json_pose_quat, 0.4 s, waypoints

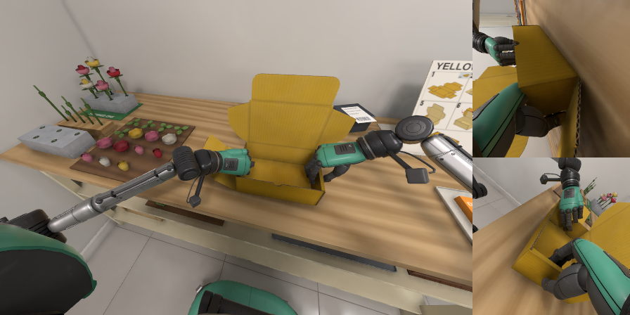R 465 -129 887, 1 11 -99, -3 99 11, 8, tips 15 34 125, 24 57 126, 6 57 126, -10 40 62, -22 39 60. L 494 102 871, 78 2 -63, -2 100 1, 0, tips 16 -40 125, 24 -52 126, 6 -53 125, -11 -43 56, -22 -42 51. Base. Camera 145 21 1274, 66 19 -72, 24 -97 -4
{"right": {"position": [0.465, -0.129, 0.887], "rotation": [0.007, -0.015, 0.998, 0.057], "gripper": 0.008, "thumb": [0.015, 0.034, 0.125], "index": [0.024, 0.057, 0.126], "middle": [0.006, 0.057, 0.126], "ring": [-0.010, 0.040, 0.062], "little": [-0.022, 0.039, 0.060]}, "left": {"position": [0.494, 0.102, 0.871], "rotation": [0.431, -0.008, 0.902, 0.010], "gripper": 0.000, "thumb": [0.016, -0.040, 0.125], "index": [0.024, -0.052, 0.126], "middle": [0.006, -0.053, 0.125], "ring": [-0.011, -0.043, 0.056], "little": [-0.022, -0.042, 0.051]}, "base": [0.000, 0.000, 0.000]}

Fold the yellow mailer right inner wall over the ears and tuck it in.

{"right": {"position": [0.477, -0.124, 0.885], "rotation": [-0.006, -0.010, 0.999, 0.053], "gripper": 0.000, "thumb": [0.016, 0.045, 0.121], "index": [0.023, 0.051, 0.124], "middle": [0.006, 0.051, 0.123], "ring": [-0.010, 0.041, 0.064], "little": [-0.021, 0.039, 0.058]}, "left": {"position": [0.509, 0.107, 0.870], "rotation": [0.443, -0.007, 0.896, 0.009], "thumb": [0.017, -0.060, 0.117], "index": [0.021, -0.041, 0.122], "middle": [0.006, -0.046, 0.121], "ring": [-0.010, -0.043, 0.056], "little": [-0.021, -0.041, 0.051]}}
